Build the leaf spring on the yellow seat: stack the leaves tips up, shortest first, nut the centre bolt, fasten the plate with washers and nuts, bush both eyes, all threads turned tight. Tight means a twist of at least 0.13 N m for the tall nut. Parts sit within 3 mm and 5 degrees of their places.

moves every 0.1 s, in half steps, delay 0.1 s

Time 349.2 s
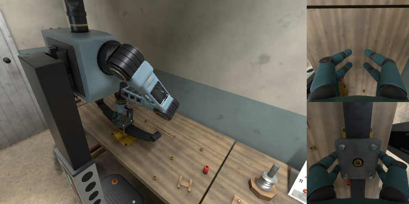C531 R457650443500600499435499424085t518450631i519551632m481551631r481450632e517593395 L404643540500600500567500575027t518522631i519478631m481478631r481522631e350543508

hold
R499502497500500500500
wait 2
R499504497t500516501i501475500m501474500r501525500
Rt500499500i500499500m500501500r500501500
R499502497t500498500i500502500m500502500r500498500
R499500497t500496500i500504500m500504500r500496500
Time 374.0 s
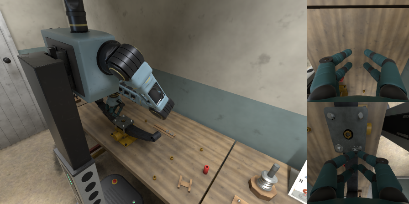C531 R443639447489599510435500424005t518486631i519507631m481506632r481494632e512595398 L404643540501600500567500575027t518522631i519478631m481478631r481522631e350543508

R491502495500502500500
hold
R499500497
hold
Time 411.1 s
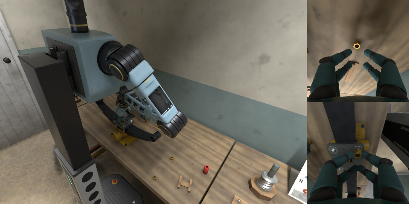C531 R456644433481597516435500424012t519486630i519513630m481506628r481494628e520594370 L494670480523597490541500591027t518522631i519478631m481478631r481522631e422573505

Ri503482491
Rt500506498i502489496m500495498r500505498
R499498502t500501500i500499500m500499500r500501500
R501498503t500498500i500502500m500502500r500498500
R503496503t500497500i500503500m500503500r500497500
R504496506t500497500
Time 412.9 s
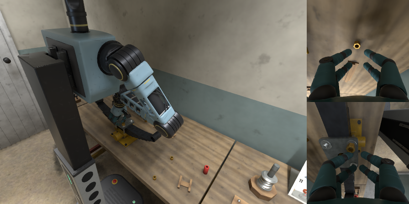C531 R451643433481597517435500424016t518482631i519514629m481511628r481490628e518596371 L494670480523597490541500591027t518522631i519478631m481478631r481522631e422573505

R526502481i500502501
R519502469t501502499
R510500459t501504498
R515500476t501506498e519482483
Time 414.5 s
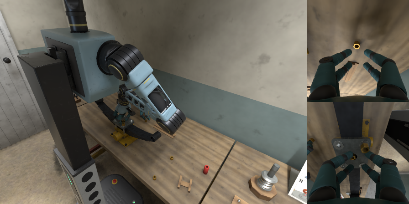C531 R456644439481597516435500424024t518482631i519522632m481518631r481482631e520594375 L494670481523597490541500591027t518522631i519478631m481478631r481522631e422573504

R469498449i500497499
R499498472i500501500
R521500488i500503501
R529502491
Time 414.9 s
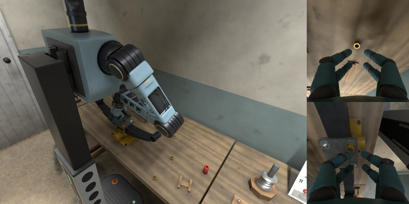C531 R451643432481597517435500424018t518481631i519515630m481518631r481482631e518595372 L494670480523597490541500591027t518522631i519478631m481478631r481522631e422572505

R527502482
R519500469t502502500
R508500458t502504499
R513500475t501506499
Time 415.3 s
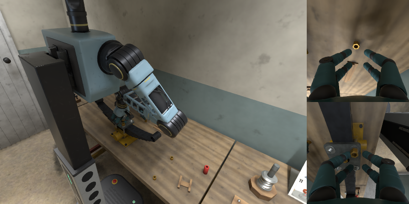C531 R455644432481597517435500424024t518478632i519518631m481518631r481482631e521593369 L494671481523597489540500591027t518522631i519478631m481478631r481522631e422572505

R538500519t500508498
R546500550
R525500549t500502499
R495500526t500499500
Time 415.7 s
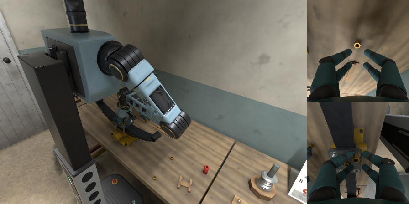C531 R460644431481597517435500424019t519483631i519518631m481518631r481482631e523591367 L494670480523597490541500591027t518522631i519478631m481478631r481522631e422572504

R475500510t500498501
R467498510e487514525
R468498519
R477500530i500496499
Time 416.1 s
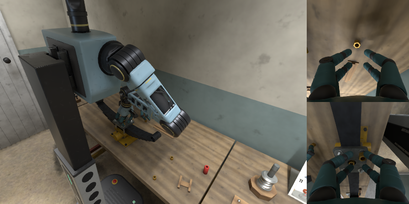C531 R460644434481597516435499424023t519482631i519521632m481518631r481482631e522592370 L495670480523597490541500591027t518522631i519478631m481478631r481522631e422573504

R489500538
R485500520i500493498
R460500475i500492498
R451500445i500492498
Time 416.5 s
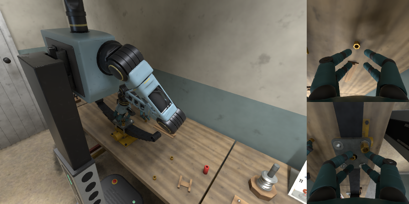C531 R456644438481597516435500424025t519482631i519523632m481518631r481482631e520594375 L494670481523597490540500591027t518522631i519478631m481478631r481522631e422573505

R469498449i500497499
R499498472i500501500
R521500488
R529502489
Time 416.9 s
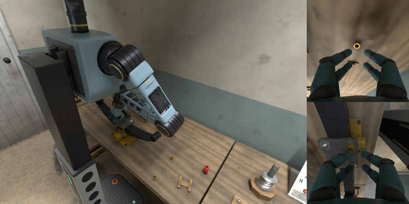C531 R451644432481597517435500424020t519480632i519516630m481518631r481482631e518595372 L494670480523597490541500591027t518522631i519478631m481478631r481522631e422573505

R526502479t500502499i500502501
R519500469
R508500458t501505498
R513500475
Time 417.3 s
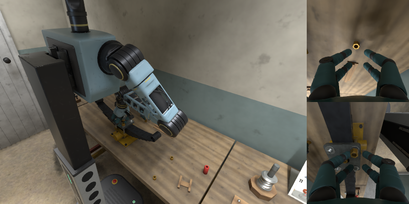C531 R456644431481597517435500424025t518477632i519518631m481518631r481482631e521593369 L494671481523597489540500591027t518522631i519478631m481478631r481522631e422573505

R535500521t501508497
R546500552t500507498
R527500550t500502500
R497500527t499499501
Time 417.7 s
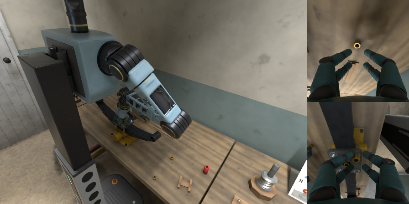C531 R460644431481597516435500424019t519484630i519519631m481518631r481482631e524591368 L494670480523597490541500591027t518522631i519478631m481478631r481522631e422573505

R476500509t499497501
R468498508i500497499
R468498519
R477498530
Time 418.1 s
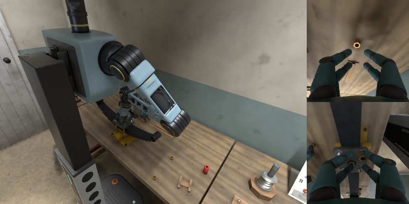C531 R460644434481597516435500424024t518482631i519522632m481518631r481482631e522592371 L495670480523597490541500591027t518522631i519478631m481478631r481522631e422573505

R489500538i500494499
R485500520i500492498
R460500475i500491498e484510503
R445498445i500491498
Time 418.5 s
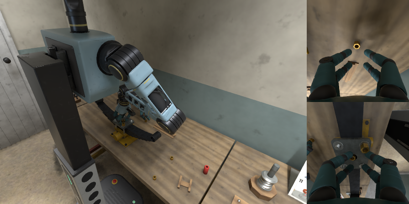C531 R456644438481597516435500424026t518481631i519523632m481518631r481482631e520594375 L494670480523597490541500591027t518522631i519478631m481478631r481522631e422573505

R451498447i500497499
Ri500502500
Ri500503501
Ri500503501
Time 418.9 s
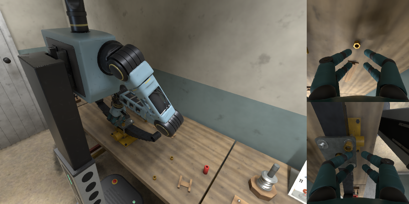C531 R450644432481597517435500424018t518481631i519515630m481518631r481482631e517596373 L494670480523597490541500591027t518522631i519478631m481478631r481522631e422572505

hold
hold
hold
R511500499
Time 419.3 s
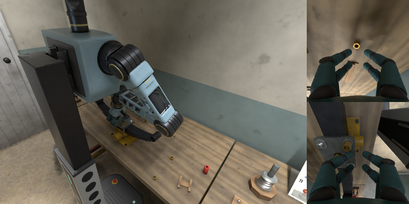C531 R449644432481597516435500424021t518481631i519518631m481518631r481482631e517596373 L494670480523597490541500591027t518522631i519478631m481478631r481522631e422573505

R523500502
R532500500
R532500494
R529500485t501500500
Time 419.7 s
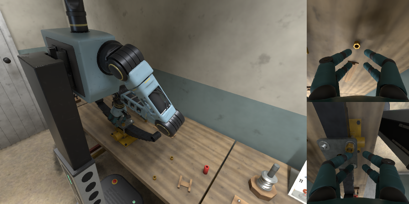C531 R452644432481597516435500424021t518481631i519518631m481518631r481482631e519595372 L494670480523597490541500591027t518522631i519478631m481478631r481522631e422573505

R522500474
R512500464t502504499
R508500465t502506499
R525500500t501507499
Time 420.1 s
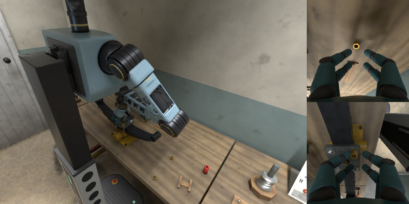C531 R456644430481597516435500424025t518477632i519518631m481518631r481482631e522592369 L494671481523597490540500591027t518522631i519478631m481478631r481522631e422572505

R545502541t500507499
R535500552
R508500537t499499500
R482498515
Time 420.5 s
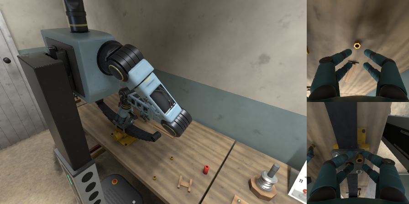C531 R461644433481597516435500424018t519484631i519518631m481518631r481482631e524590369 L494670480523597490541500591027t518522631i519478631m481478631r481522631e422572504

R470498509
R468498514
R472500526i500497499
R484500535i500494499
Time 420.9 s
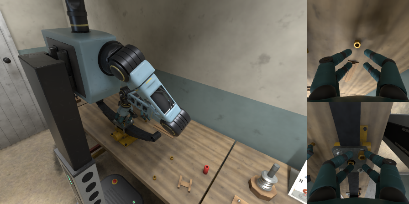C531 R460644434481597516435500424024t519482631i519522632m481518631r481482631e522592372 L495670480523597490541500591027t518522631i519478631m481478631r481522631e422573505

R489500532
R470500494i500491498
R451500453i500491498
R460498444
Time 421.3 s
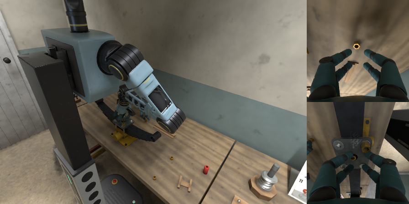C531 R456645439481597516435500424024t519482631i519522632m481518631r481482631e520594376 L494670481523597490541500591027t518522631i519478631m481478631r481522631e422573504

R488498462i500501500e506496483
R514498484e519486488
R526502492
R526502486
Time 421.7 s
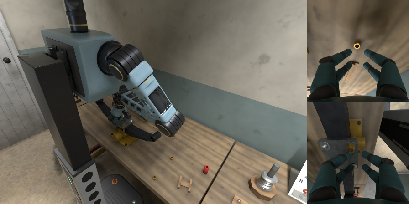C531 R451644432481597517435500424019t518481631i519516630m481518631r481482631e519594372 L494670480523597490541500591027t518522631i519478631m481478631r481522631e422573505

R522502474
R513500462
R509500463t501505499
R528500499t501507498
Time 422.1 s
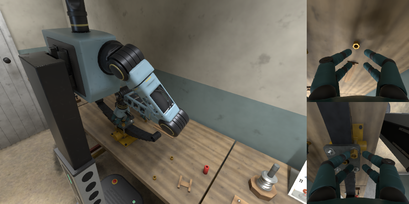C531 R455645431481597517435500424025t518477632i519518631m481518631r481482631e522592369 L494671481523597489540500591027t518522631i519478631m481478631r481522631e422573505

R547500542t501508498
R537500553
R508500537t499500500
R482500515
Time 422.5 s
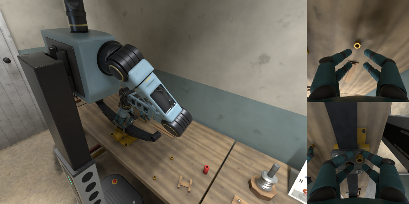C531 R461645432481597516435500424018t519484630i519518631m481518631r481482631e525590369 L494670480523597490541500591027t518522631i519478631m481478631r481522631e422573505

R470498507t499498501
R468498514i500499500
R472498526
R483500536i500496500
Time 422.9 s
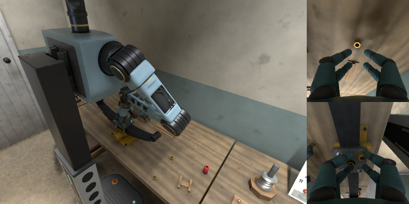C531 R459645434481597516435500424024t518482631i519522631m481518631r481482631e523592372 L495670480523597490541500591027t518522631i519478631m481478631r481522631e422573505

R488500534i500494499
R470500496i500492499
R449500453i500491498
R460500444
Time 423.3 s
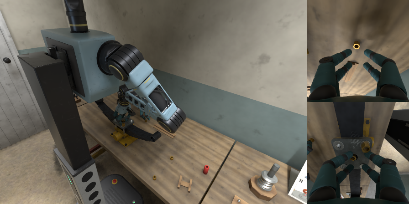C531 R456645439481597516435500424023t518482631i519521632m481518631r481482631e520594376 L494670481523597490540500591027t518522631i519478631m481478631r481522631e422573505

R488498462i500500499
R516500484i500502500
R527500490
R529502485e523480483
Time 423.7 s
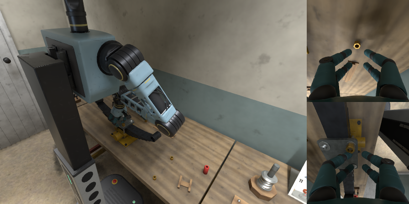C531 R451645432481597517435500424020t518480632i519516630m481518631r481482631e519595372 L494670480523597490541500591027t518522631i519478631m481478631r481522631e422573505

R522500474e520482479
R513500462t502504498e517484476
R509500463t502506498
R525500500
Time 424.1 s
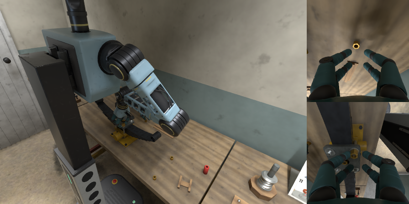C531 R456645430481597517435500424025t518477632i519518631m481518631r481482631e522592369 L494671481523597489541500591027t518522631i519478631m481478631r481522631e422572505

R546500544t500508498
R537500553t500503499
R509500535t499499500
R482500515t499497501
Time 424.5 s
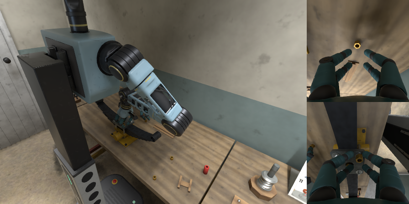C531 R461645433481597516435500424018t519484630i519518631m481518631r481482631e525590369 L494670480523597490541500591027t518522631i519478631m481478631r481522631e422573505

R470498507
R468498514
R472498526
R483500536
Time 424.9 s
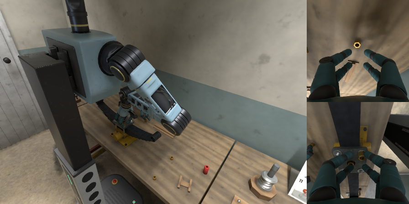C531 R459645434481597516435500424024t519482631i519522631m481518631r481482631e523592372 L495670480523597490541500591027t518522631i519478631m481478631r481522631e422573505

R488500534i500493499
R470500494i500491498
R451500453i500491498
R460500444i500493498
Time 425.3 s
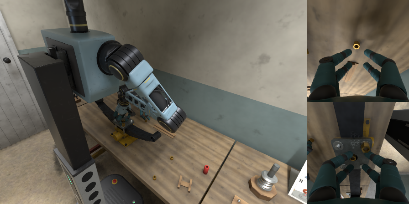C531 R456645439481597516435500424025t518481631i519523632m481518631r481482631e521594376 L494670481523597490540500591027t518522631i519478631m481478631r481522631e422573505

R488498462i500499500
R514498484i500502500
R527500495i500503501
R530502500t501504499
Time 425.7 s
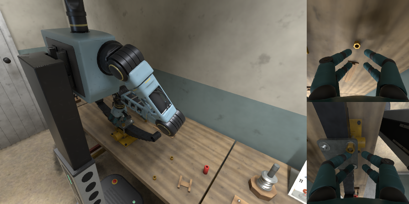C531 R452645432481597517435500424021t518479632i519516630m481518631r481482631e520594373 L494670480523597490541500591027t518522631i519478631m481478631r481522631e422573505

R527500501
R516500501t501504499
Rt501503499
hold
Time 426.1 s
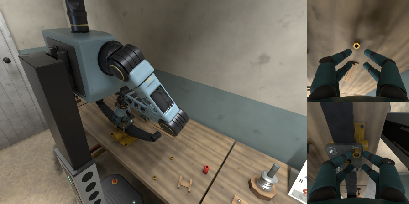C531 R456645433481597516435500424021t519481631i519518631m481518631r481482631e522593371 L495670480523597490541500591027t518522631i519478631m481478631r481522631e422573505

hold
hold
Rt500501500
hold
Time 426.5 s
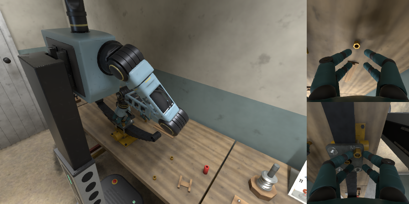C531 R456645433481597516435500424020t519483631i519518631m481518631r481482631e522592371 L494670480523597490541500591027t518522631i519478631m481478631r481522631e422573505

hold
Rt499500500
hold
Rt499499500
hold
R498498499500492500500t500499500i500501500m500501500r500499500
R496498499500478500500t500499500
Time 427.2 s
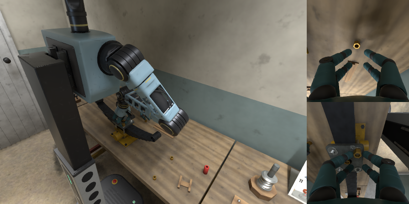C531 R456645433481597516435500424020t518482631i519518631m481518631r481482631e522593371 L494670480523597490541500591027t518522631i519478631m481478631r481522631e422573505

R495498496501464498500
R495500496501456498500
R496500494500452500500
R496500494500452500500
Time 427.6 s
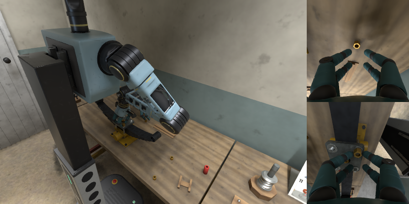C531 R456645433479597513447500415022t518481631i519519631m481519631r481481631e523592374 L494670480523597490541500591027t518522631i519478631m481478631r481522631e422573505

R496500492500458500500t500504500i500495500m500495500r500504500
R498498495500472500500
Rt500504500i500495500r500504500
Rt500504500i500495500m500495500r500504500
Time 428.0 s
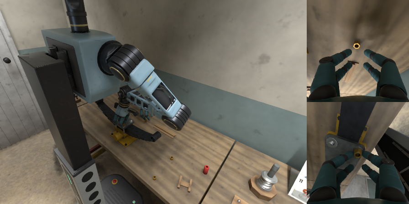C531 R456645432477597508468500405017t518484631i519516631m481516631r481483631e525590376 L494670480523597490541500591027t518522631i519478631m481478631r481522631e422573505

Rt500499500i500500499r500504500
Rt500504499i500492497m500494498r500506498
Rt500515493i500476488m500480489r500520490
Rt500524487i500464478m500468479r500532480
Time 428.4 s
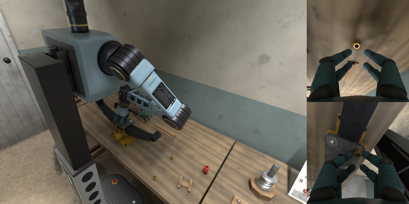C531 R456645432476597508471500404016t518484631i519516632m481512631r481487631e525590377 L494670480523597490541500591027t518522631i519478631m481478631r481522631e422573505

R498500499t500526484i500461473m500468476r500531477
Rt500526485i500461473m500471479r500529479
Rt500525486
hold
R498498499500510500500
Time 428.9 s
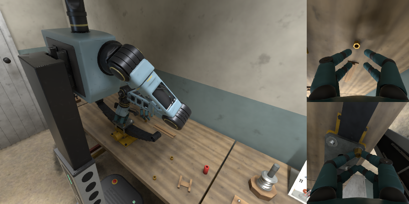C531 R456645432476597507470500405010t518487630i519514631m481504627r481495627e525590377 L494670480523597490541500591027t518522631i519478631m481478631r481522631e422573505

R499498502500524500500
R499498502500536500500
R501498503501544498500
R501498503501546498500
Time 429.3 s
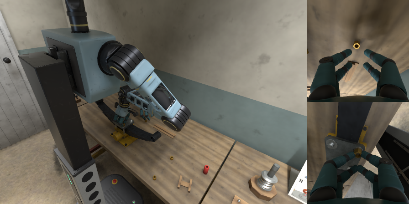C531 R456645432477597510459500409010t518487630i519513631m481504627r481495627e525591375 L494670480523597490541500591027t518522631i519478631m481478631r481522631e422573505

R501498504501548498500
R501498503500548500500
R501498503500548500500
R503498503500548500500
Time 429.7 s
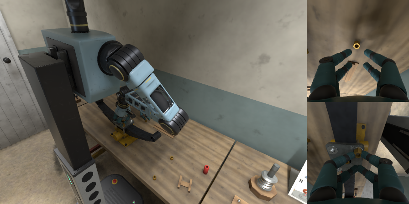C531 R456645433481597515437500423010t518487630i519513631m481504627r481495627e522593372 L494670480523597490541500591027t518522631i519478631m481478631r481522631e422573505

R503498503501548498500
R503498503501548498500
R503498503501548498500
R503498503502548501500
